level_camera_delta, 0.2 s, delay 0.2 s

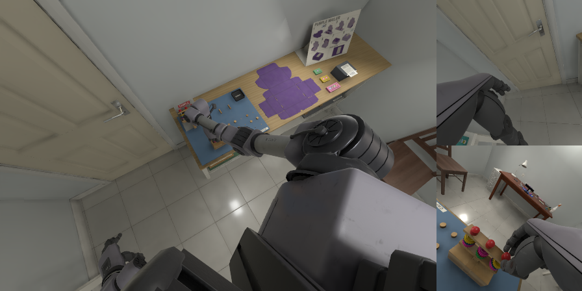R -18 875 350, 0 100 0, 59 0 -81, 15, tips 15 31 124, 22 61 125, 5 61 125, -11 40 66, -27 38 60. L -346 696 -182, 0 100 0, 86 0 -51, 96, tips 15 12 123, 26 -105 124, 5 -106 125, -16 -106 122, -40 -102 103. Base. Camera 1861, 0 95 32, 100 0 0

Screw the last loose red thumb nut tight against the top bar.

R502500499500574500485t502519494i499490496m500492496r500500495l500500497 L500500500
